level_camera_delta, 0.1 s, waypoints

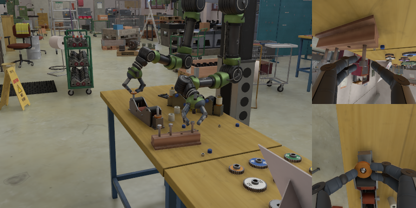R -131 485 1744, -6 100 -3, 89 7 45, 25, tips 0 -22 129, 12 21 131, -12 21 131. L 167 497 1300, -17 54 -82, 98 1 -19, 31, tips 0 25 146, 12 -23 147, -12 -24 147. Base. Camera 595, 0 30 95, 100 0 0

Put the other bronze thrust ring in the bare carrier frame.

R500518500500500500485t500510495i500492496m500493497 L499500501500500500499t500500500i500500500m500500500 B500500500
